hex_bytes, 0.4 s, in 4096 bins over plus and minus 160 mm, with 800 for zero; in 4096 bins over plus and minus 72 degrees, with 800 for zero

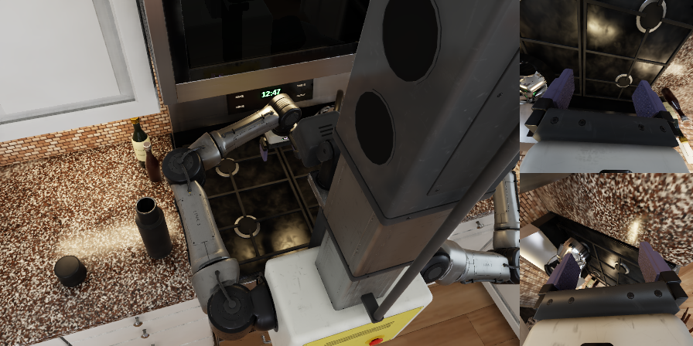R 713 1115 903, -41 78 48, 32 62 -72, 94. L 101 997 848, 0 100 0, -95 0 -30, 94. Camera 1271, 3 80 61, 100 -4 0

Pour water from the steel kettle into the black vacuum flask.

76C6E29017F67D67CB0007EC9267FF8007FF7BB000
